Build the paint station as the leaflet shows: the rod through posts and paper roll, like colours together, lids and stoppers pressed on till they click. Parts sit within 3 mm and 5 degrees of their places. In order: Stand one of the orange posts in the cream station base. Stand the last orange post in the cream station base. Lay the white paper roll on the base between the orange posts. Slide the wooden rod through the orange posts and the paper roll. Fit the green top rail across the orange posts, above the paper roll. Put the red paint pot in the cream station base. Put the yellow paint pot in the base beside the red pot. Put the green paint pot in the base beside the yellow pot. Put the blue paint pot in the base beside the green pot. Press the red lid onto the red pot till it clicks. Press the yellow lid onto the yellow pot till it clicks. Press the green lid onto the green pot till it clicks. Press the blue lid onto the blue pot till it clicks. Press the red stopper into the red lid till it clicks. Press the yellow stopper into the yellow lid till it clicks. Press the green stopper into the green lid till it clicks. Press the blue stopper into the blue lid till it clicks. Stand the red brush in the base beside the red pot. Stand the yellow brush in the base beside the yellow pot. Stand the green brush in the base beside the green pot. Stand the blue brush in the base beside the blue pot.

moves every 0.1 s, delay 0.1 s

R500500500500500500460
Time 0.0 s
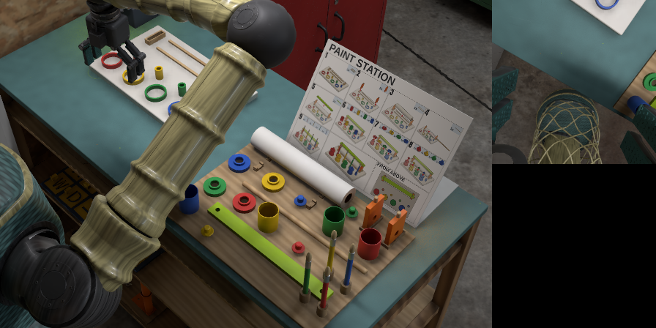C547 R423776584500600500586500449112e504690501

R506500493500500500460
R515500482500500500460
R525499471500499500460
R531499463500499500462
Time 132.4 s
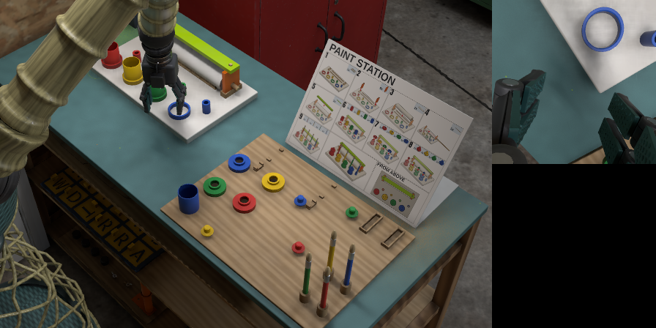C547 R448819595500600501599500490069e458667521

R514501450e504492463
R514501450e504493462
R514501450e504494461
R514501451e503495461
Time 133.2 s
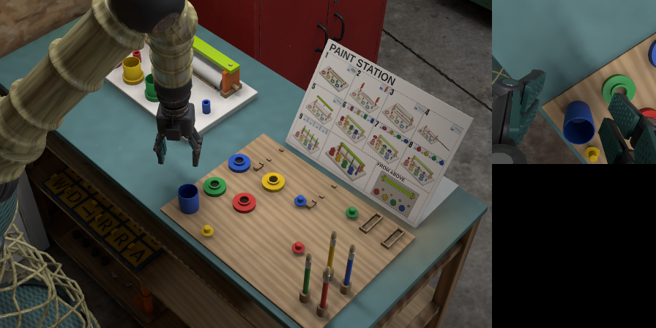C547 R460821554500600501599500490069e460663490

R511510465e501502479
R506514478e503503497
R503510490499500499500e502502505
hold
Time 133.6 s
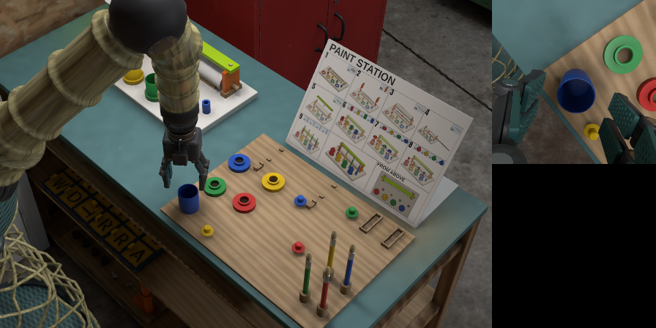C547 R463825541500600501599500490069e461664479

R500500499
hold
R500502500
R500510501
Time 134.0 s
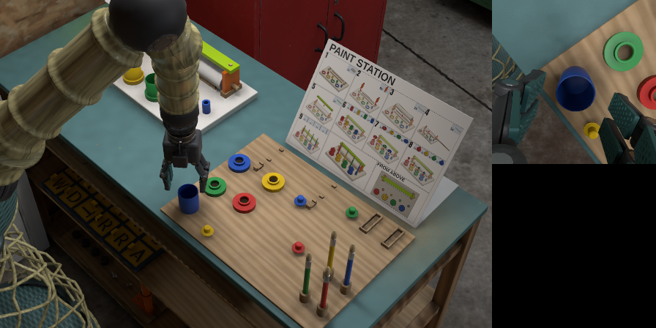C547 R463825540501600501599500489069e461664480

R501519501
R501523501
R500522500e509510525
R499516500e507508518
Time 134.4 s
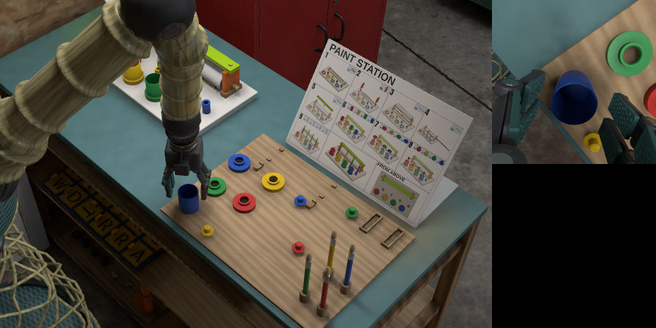C547 R464834541500600500599500490069e464666489

R500510500e504505513
Re501502507
R500501500
hold
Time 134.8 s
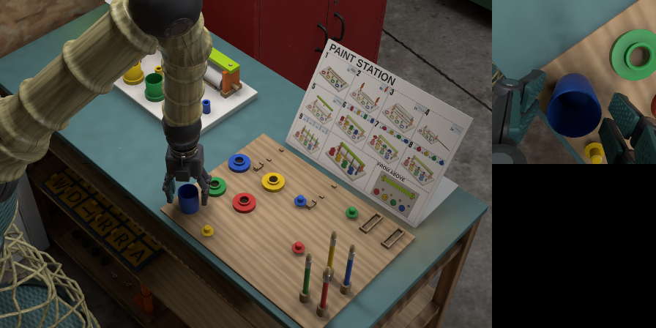C547 R464838541501600500599500490070e466669494

R499500500500500500460
R499500500500500500460
R500499500500500500460
R500499500500500500460
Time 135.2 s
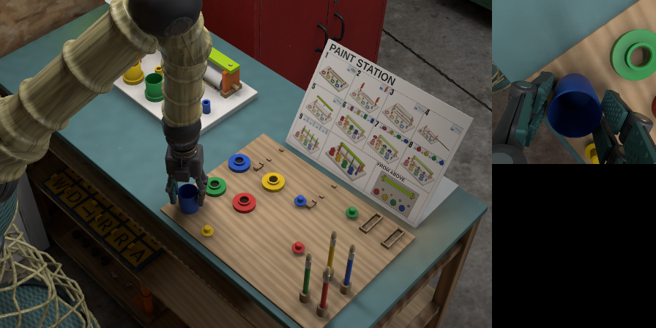C547 R464838541500600500599500490046e466669494

R500500500500500500490
R500500500500500500490
R500500500500500500490
hold
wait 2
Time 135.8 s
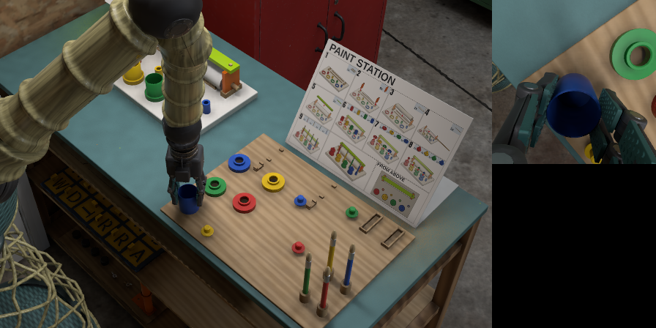C547 R464838540500600500599500490046e466669494

hold
R499499500
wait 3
R499490509
R497480521
R494481537e496496506
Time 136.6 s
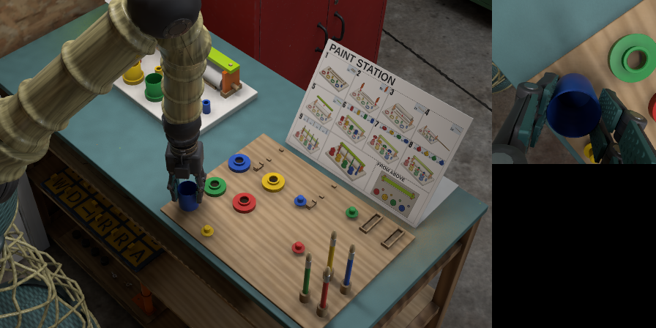C547 R464835543500600501599500489046e466668493

R492488548e500503522
R493493555e502506530
R493493556e501507530
R492492555e501508530
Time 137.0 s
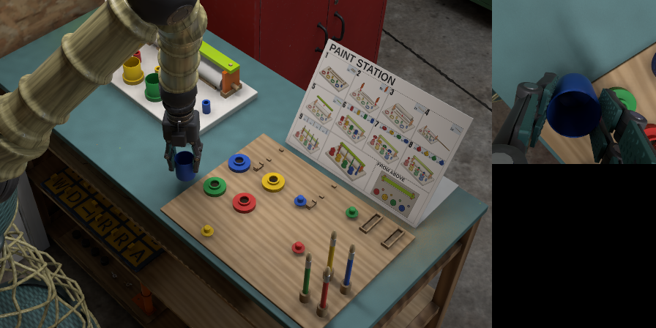C547 R461830564500600499599500490046e464668501

R492492555e500508531
R493493556e499509532
R493494556e498510532
R492493556e498510532
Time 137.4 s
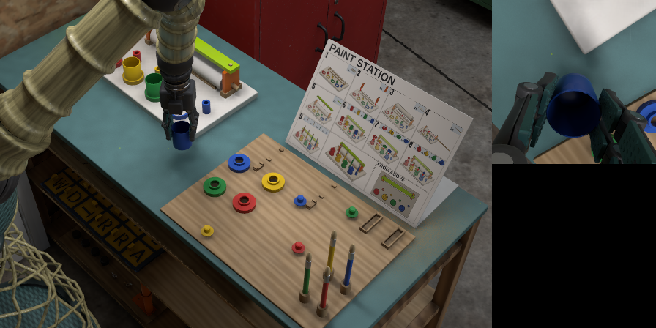C547 R457826590500600500599500489046e464672519

R492492556e497511532
R492493556e495511533
R493496553e495513533
R494504541e497514530
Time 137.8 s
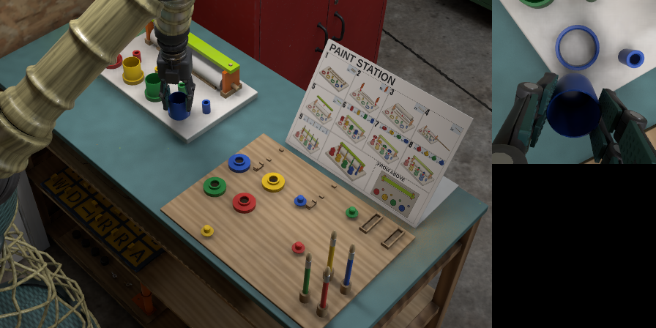C547 R454823614500600500599500489046e462677533

R496511528e498514524
R498509513e499509513
R500503504
hold
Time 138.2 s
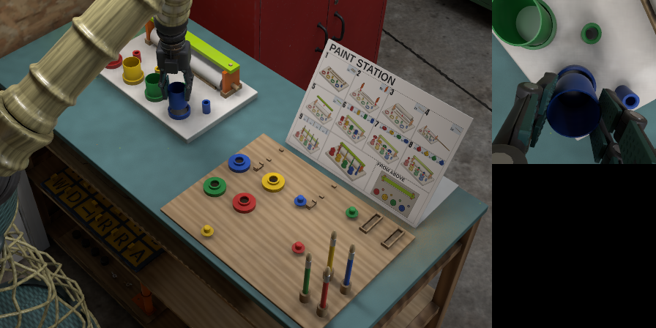C547 R453826622500600500599500489046e462681540

hold
hold
hold
R500499499
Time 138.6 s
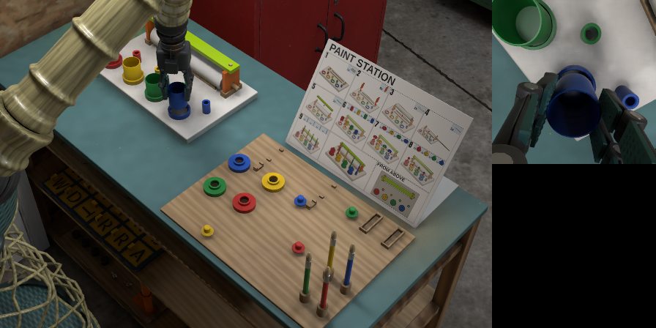C547 R453826622500600501599500489046e462681540

R501500499
R501500499
hold
hold
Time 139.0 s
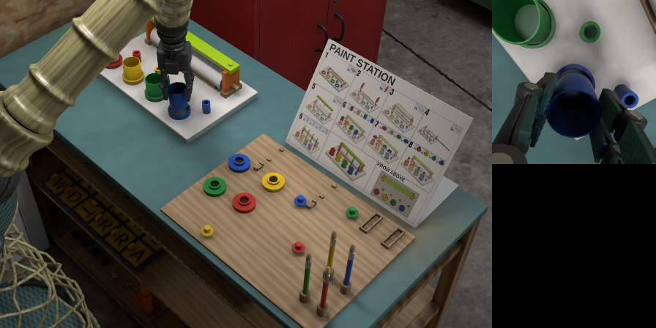C547 R454826621500600501599500489046e462681539

hold
R499505501
R499511501
R500512500
R500509500
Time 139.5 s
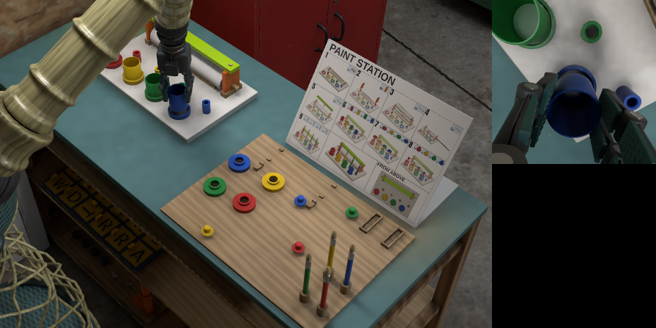C547 R453829622500600500599500490046e462683541

R500509500
R500511500
R500508500
hold
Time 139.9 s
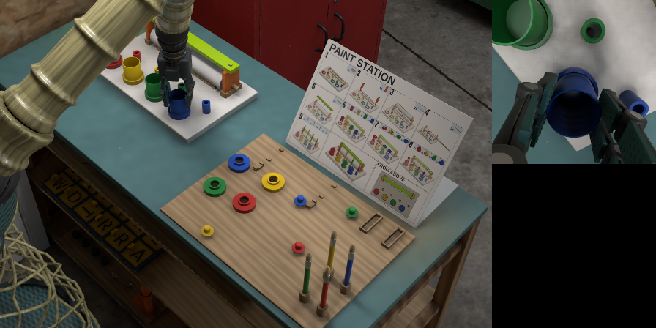C547 R454833622500600500599500489046e462684543

R499500500
hold
hold
hold
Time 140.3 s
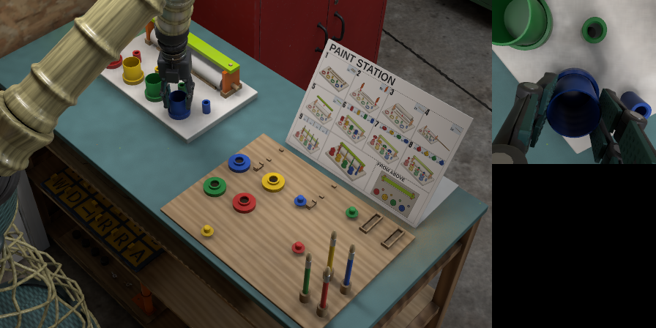C547 R453834622500600501599500489046e462685544

R500500500500500500524
hold
hold
hold
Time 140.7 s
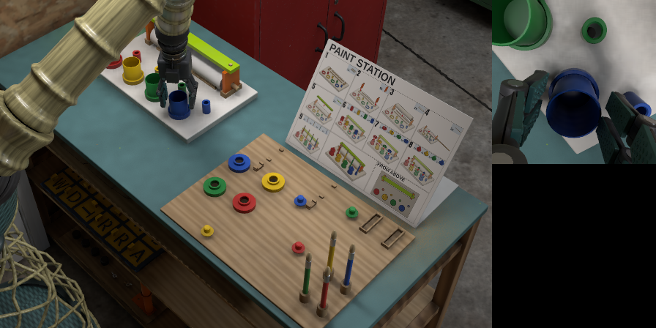C547 R454834622500600500599500489070e462685544

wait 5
R499500501
hold
hold
hold
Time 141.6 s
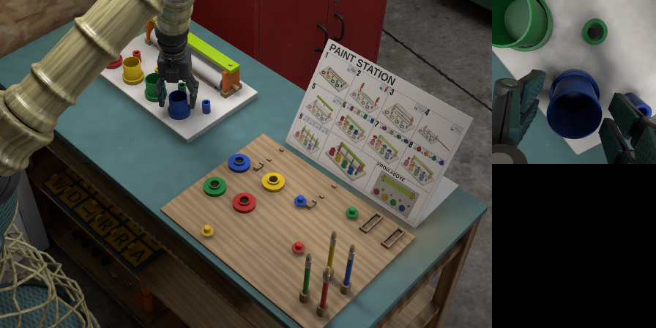C547 R453834622500600500599500489070e462685544

R501486498e502494490
R502473495e502487480
R509469483e503482470
R516474470500500500476e507483461
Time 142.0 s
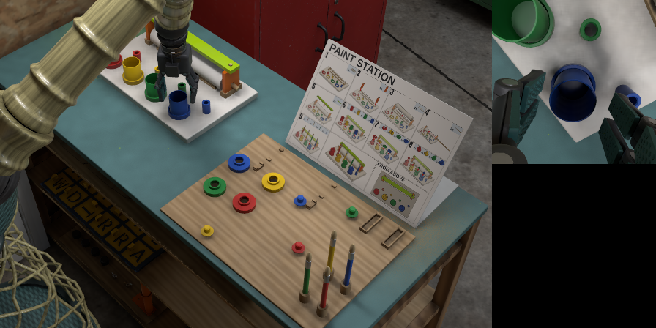C547 R454826620500600501599500490070e462682540

R522484461e510487457
R525494456e512493458
R525500455e512497459
R525503455e512499461
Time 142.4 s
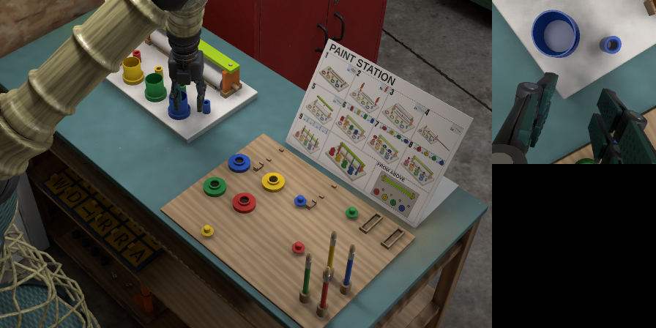C547 R465821600500600501599500490046e467676518

R525504456e511500462
R526505455e510501462
R526506455e508502461
R525505455e507503460
